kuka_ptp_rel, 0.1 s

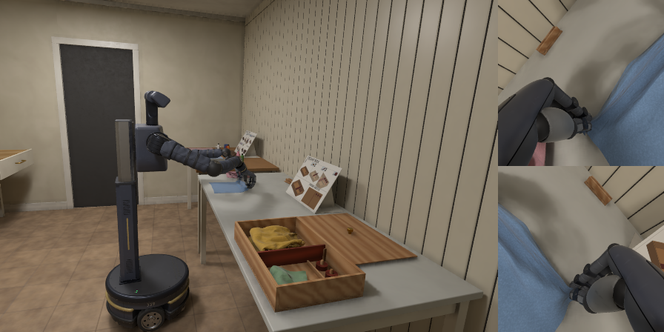R joints 66 20 -74 73 39 -60 44, 682 -56 38, 5 0 -100, 97 23 5, 0, tips 17 40 125, 22 51 126, 6 48 126, -12 47 122, -28 49 109. L joints 55 29 -50 71 50 -57 6, 698 185 37, 5 -1 -100, -92 39 -5, 0, tips 17 -44 125, 22 -55 127, 4 -45 124, -13 -47 122, -27 -49 109. Torso joints 662. Base. Camera -46 -1911 605, 35 91 -21, 93 -35 4

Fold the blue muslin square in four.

; hold
